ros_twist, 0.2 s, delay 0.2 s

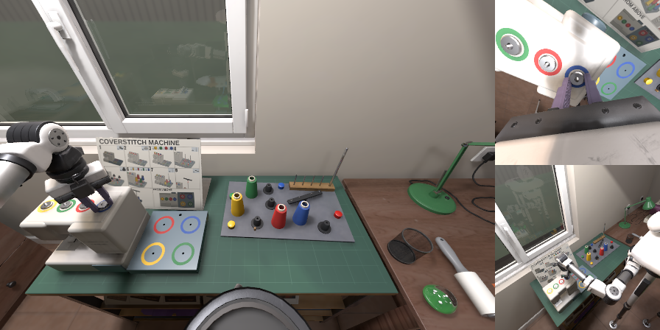R 560 418 234, 0 -1 -100, 67 -74 1, 26. Base. Head 0 42. Camera 254 0 659, 74 0 -67, 0 -100 0

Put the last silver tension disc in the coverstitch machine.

twist: {linear: {x: 0.000, y: 0.000, z: 0.000}, angular: {x: 0.00, y: 0.00, z: 0.00}}
gripper: {position: 0.038}
cmd_vel: {linear: {x: 0.000, y: 0.000}, angular: {z: 0.00}}
head: {pan: 0.00, tilt: 0.00}
